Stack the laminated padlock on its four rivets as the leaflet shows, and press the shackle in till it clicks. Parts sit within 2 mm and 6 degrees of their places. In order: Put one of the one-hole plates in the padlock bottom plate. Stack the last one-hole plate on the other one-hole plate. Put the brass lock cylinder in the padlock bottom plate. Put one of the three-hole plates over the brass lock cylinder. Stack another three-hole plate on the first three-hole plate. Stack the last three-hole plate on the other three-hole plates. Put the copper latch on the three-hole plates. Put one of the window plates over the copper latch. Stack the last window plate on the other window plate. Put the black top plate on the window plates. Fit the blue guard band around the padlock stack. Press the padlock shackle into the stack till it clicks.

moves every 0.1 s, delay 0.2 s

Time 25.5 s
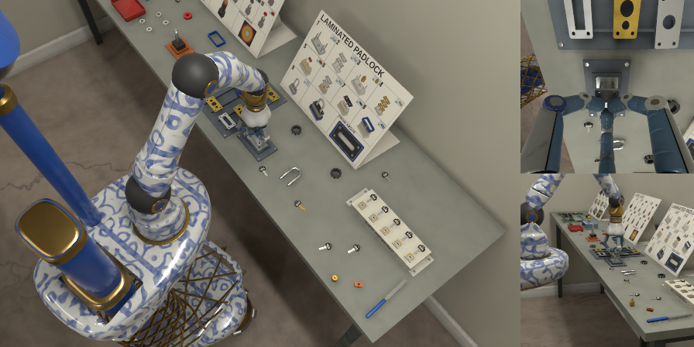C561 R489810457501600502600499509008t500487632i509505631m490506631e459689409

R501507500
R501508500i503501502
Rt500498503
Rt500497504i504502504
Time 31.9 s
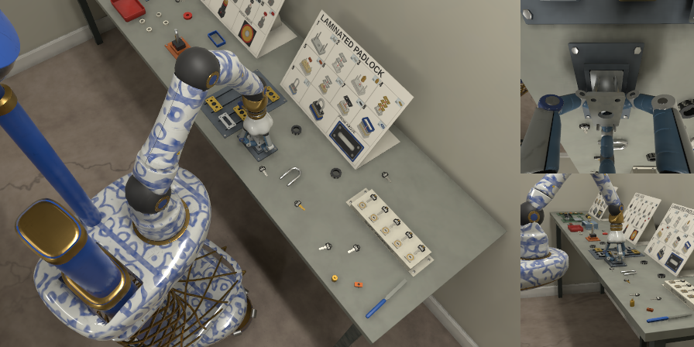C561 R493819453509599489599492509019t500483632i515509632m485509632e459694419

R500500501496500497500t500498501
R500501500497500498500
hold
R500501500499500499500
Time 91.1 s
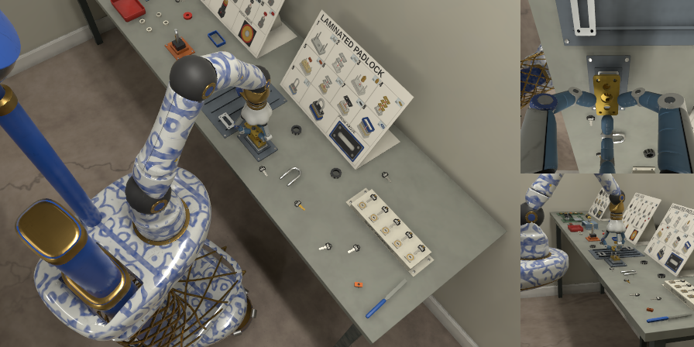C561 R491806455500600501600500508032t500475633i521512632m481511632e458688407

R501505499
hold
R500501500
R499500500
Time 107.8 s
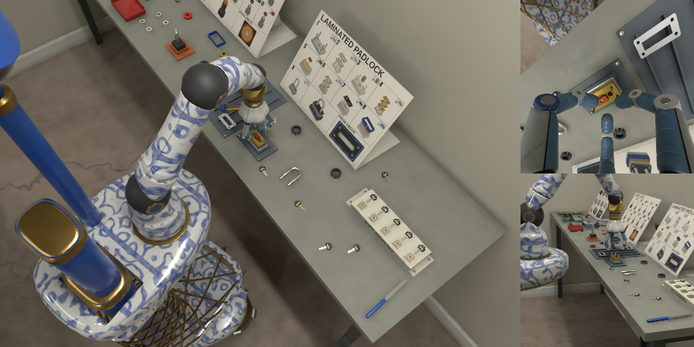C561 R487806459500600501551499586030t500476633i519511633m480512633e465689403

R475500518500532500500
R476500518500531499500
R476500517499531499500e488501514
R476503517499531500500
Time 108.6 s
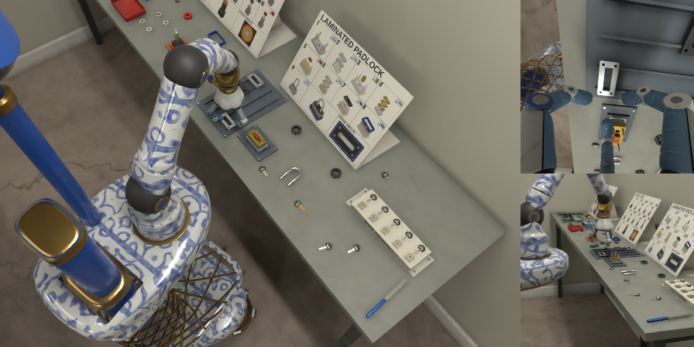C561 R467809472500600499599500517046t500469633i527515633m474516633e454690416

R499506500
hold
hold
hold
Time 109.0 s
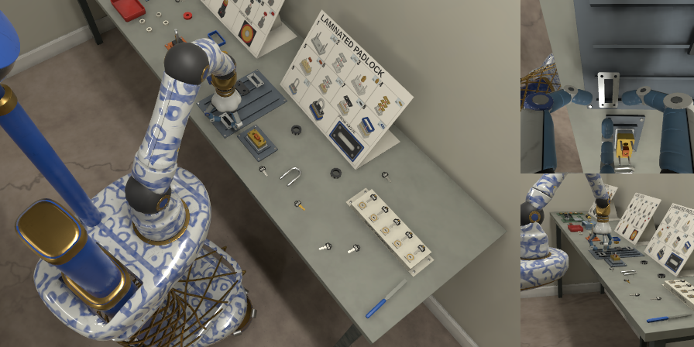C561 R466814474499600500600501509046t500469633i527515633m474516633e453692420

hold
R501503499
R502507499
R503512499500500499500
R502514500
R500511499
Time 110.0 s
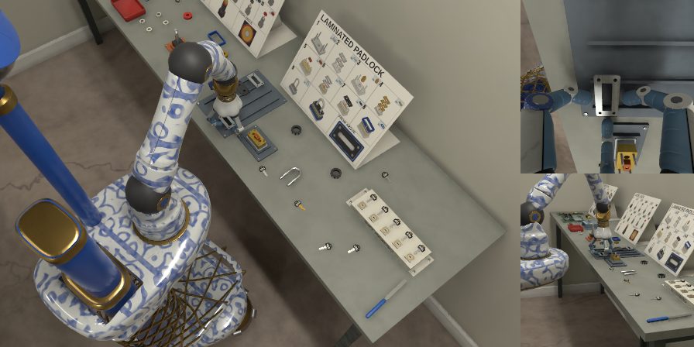C561 R467819473500600500600500509046t500469633i527515633m474516633e455695423

Rt500507500i496498500m504497500
Rt500510500i496498500m504497500
Rt500506500i496498500m505498500
Rt500501500i498499500m505498500
Rt500499499i499499499m501500499
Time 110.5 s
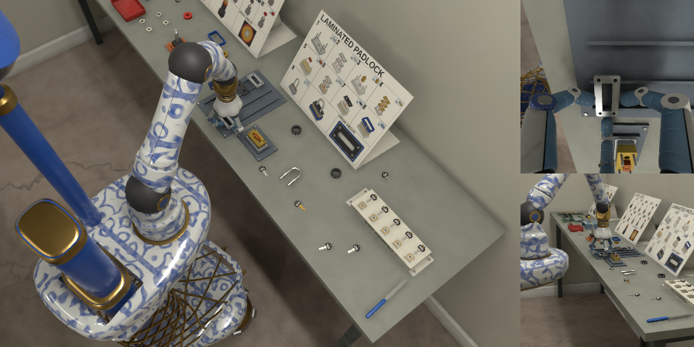C561 R467820473500600500600500509037t500475633i524514633m477513633e455695423

Rt500502498i496497498m503498498
Rm502498498
hold
hold
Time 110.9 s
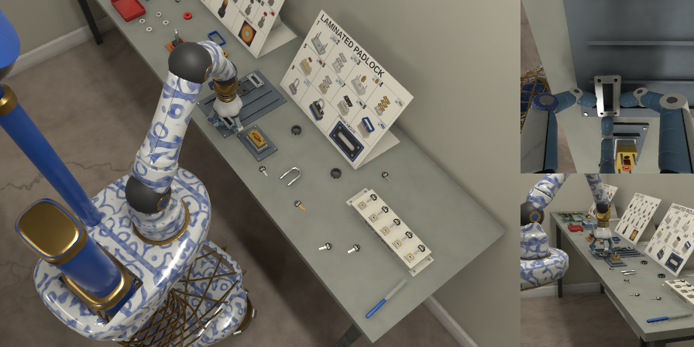C561 R467820473500600500600500509034t500476633i523514632m479512632e455695423

R500495500
R502488499
R509477493
R518469486
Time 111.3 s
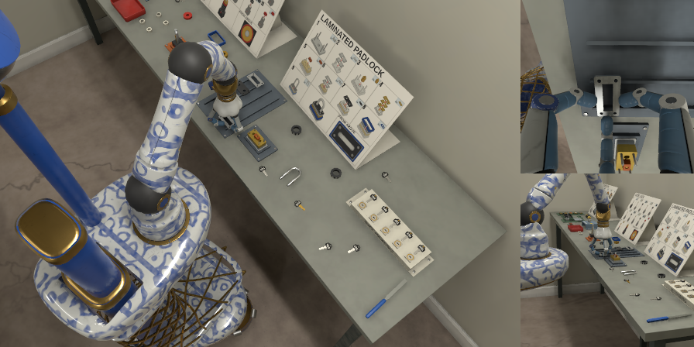C561 R467819473500600500600500509033t500476632i522513632m480511632e455695423

R529473477
R538481470
R542490468
R539497469
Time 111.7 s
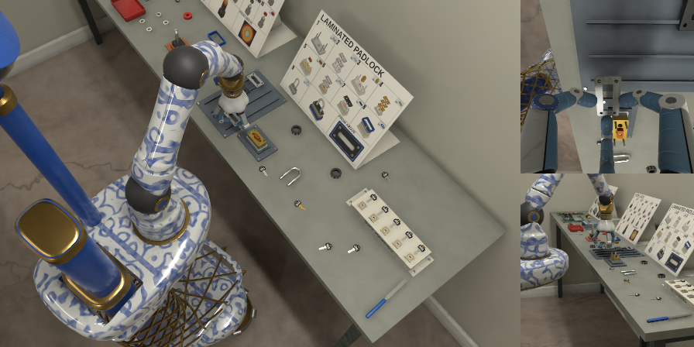C561 R474808467501600500600499509033t500476632i522513632m479511632e454689414

R529500477i498496499m503499499
R518501486
R508502494
R502504498
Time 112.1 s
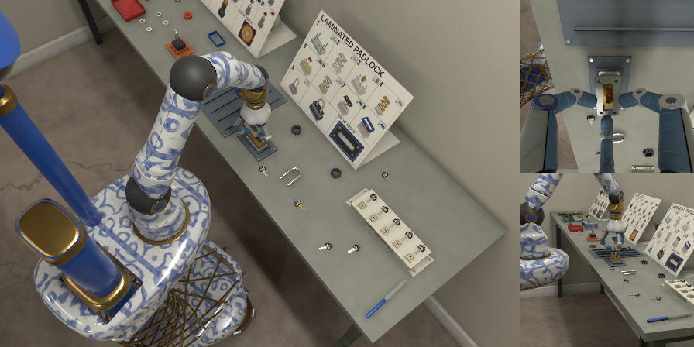C561 R490806455500600500600500509033t500476632i522513633m480511632e459687406

R500504500
Ri497497498m501498499
R500501500
hold
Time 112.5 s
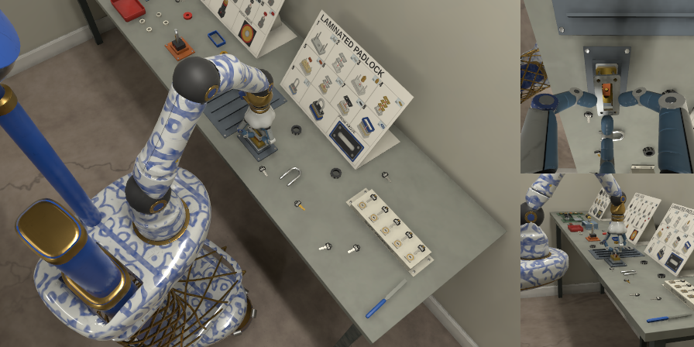C561 R492807454501600500600499509033t500476633i523512633m480511632e460688406

R499500500500500501500
hold
hold
R500500500499501499500
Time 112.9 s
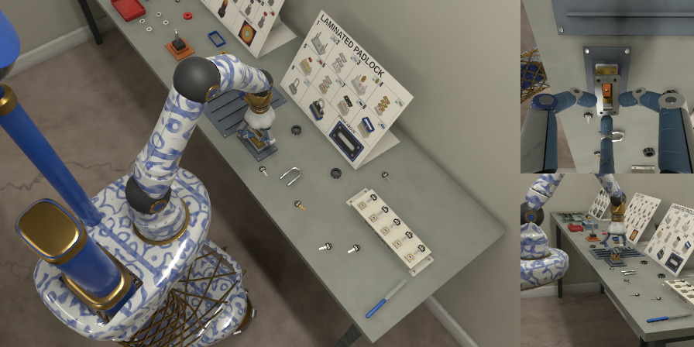C561 R492807454500600500600500509033t500476633i522512633m480511632e460688406

R499500499499502498500
R498502499499502497500
R499505499498502496500
R500507500
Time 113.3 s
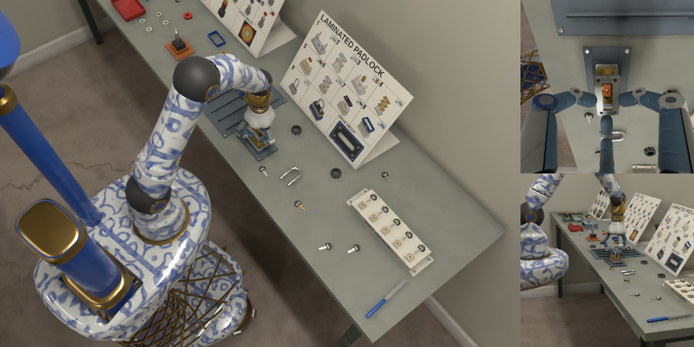C561 R492808454501600499600499508033t500476633i522512633m480511632e460688407

R499508500500501499500
R500506499
R500504500
R500502500
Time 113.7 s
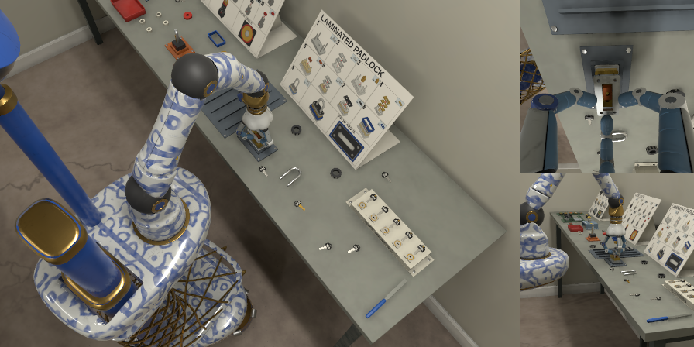C561 R492810453505600497600495506033t500476633i522512633m480511632e459689409

hold
hold
R500501500
R500502500
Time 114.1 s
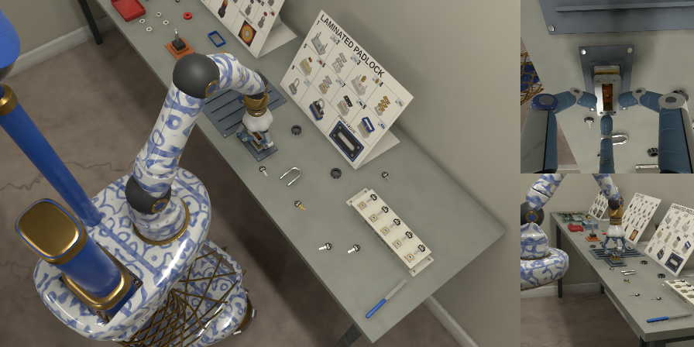C561 R492812453505600498600495506033t500476632i522512633m480511632e459689410

R499504500
R498506500
R498505500
hold
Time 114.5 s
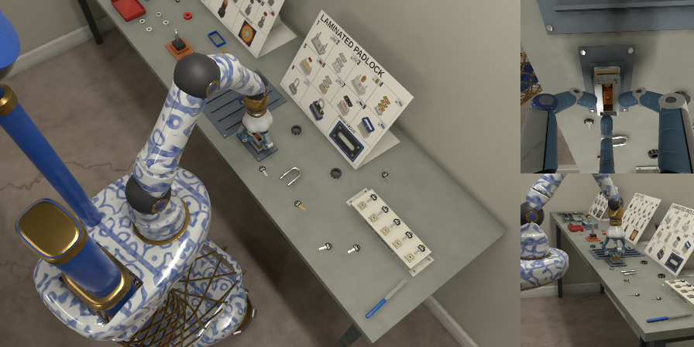C561 R492813453505600498600495506033t500476632i522513633m480511632e460690410

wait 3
R499501500t500501500i498498499m501499499
Rt500499500i499500500m501500500
Ri501500500m499501500
Rt500498500i502501500m498501500
Rt500497500i503501500m497501500
Rt500496500i504501500m497501500
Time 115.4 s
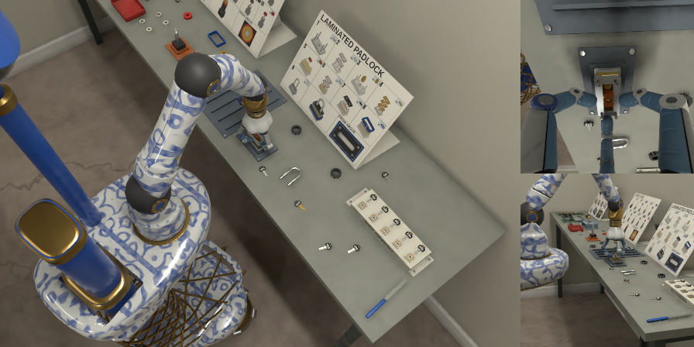C561 R492814453505600498600495506034t500475632i523514632m479512632e460690411

Rt500497500i505502501m497502500
Rt500498500m498501500
Ri501500500m498501500
Rt500499500i499499500
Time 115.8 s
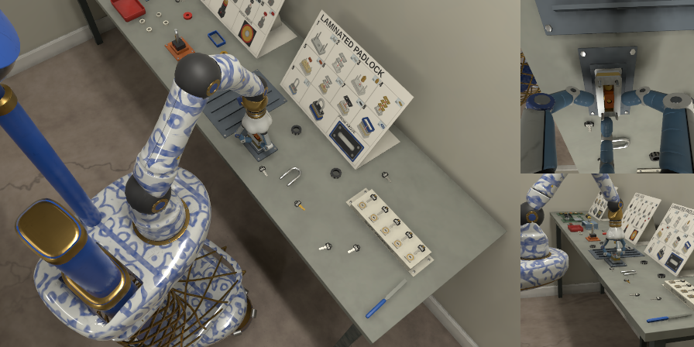C561 R491814453505600498600495506042t500471632i527515632m476513632e460690411

Rm499501501
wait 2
R500494500
R500489500e498496493
R500484500e496494491
R501481500e494493491
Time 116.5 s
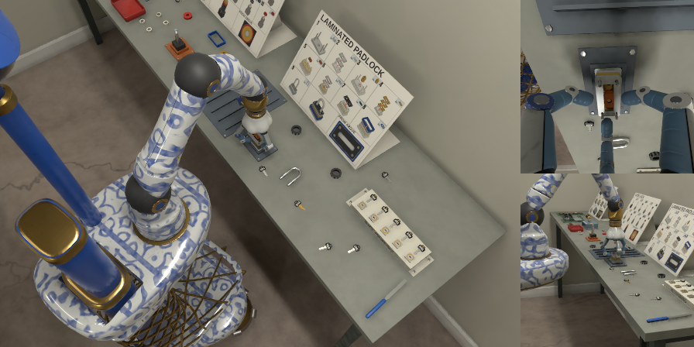C561 R491813453505600498600495506044t500470632i526515632m474514633e460690410

R500486500
hold
hold
hold
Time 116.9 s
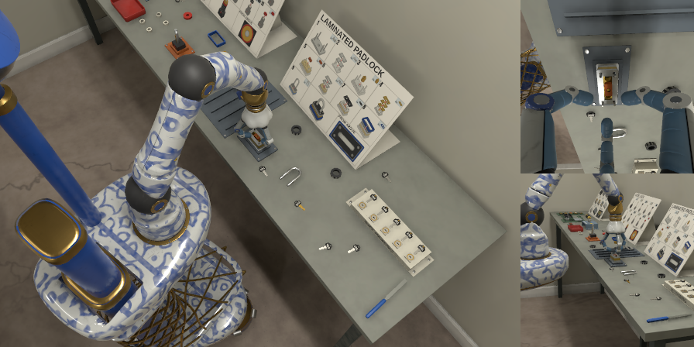C561 R491807453505600498600495506044t500470632i526515632m474514633e458687407

hold
hold
B501505500
B504513500
B507523500
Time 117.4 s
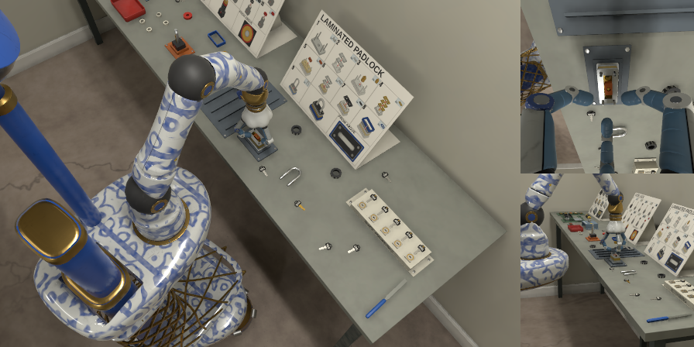C561 R491807453505600498600495506044t500470632i526515632m474514633e458687407

B509532500
B511540500
B513547500
B515553500
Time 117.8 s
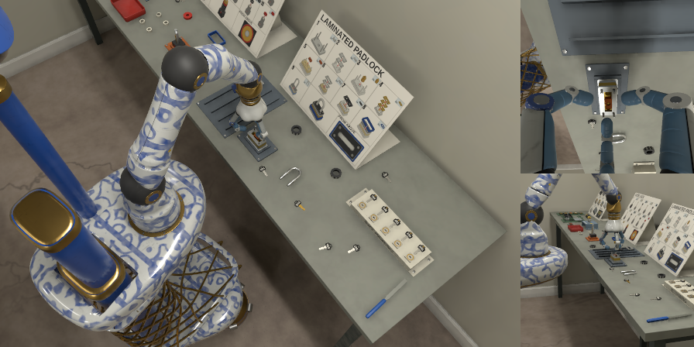C561 R486807461505600498600495506044t500470632i526515632m474514633e452687414

B516558500
B517561500
B518564500
B518564500
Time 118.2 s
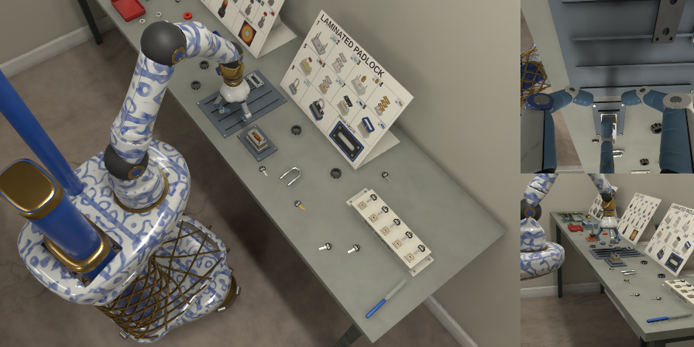C561 R472807480505600498600495506044t500470632i526515632m474514633e438687433

B518563499
B517559499
B516556500
B514550500
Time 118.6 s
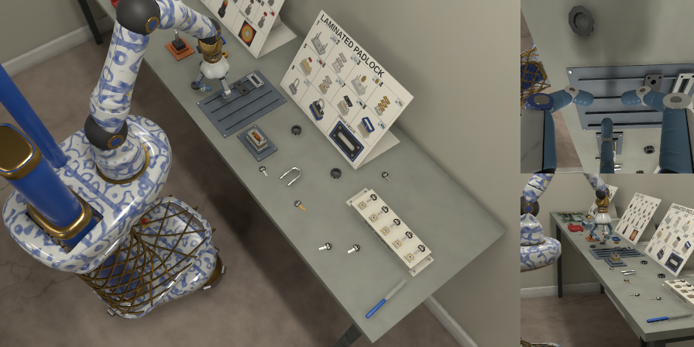C561 R455807503505600498600495506044t500470632i526515632m474514633e422687456

B512543500
B510535500
B507527500
B505518500
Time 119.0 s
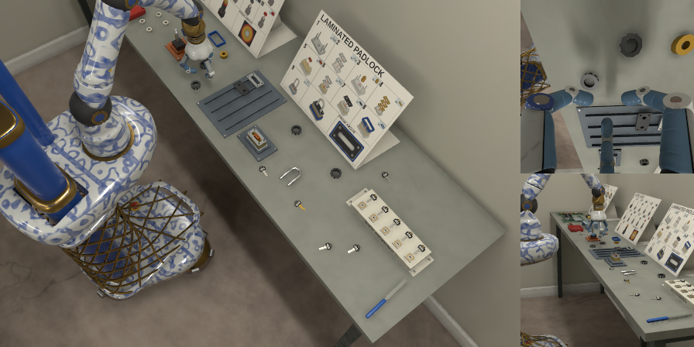C561 R442807521505600498600495505044t500470632i526515632m474514633e409687474

hold
hold
hold
hold
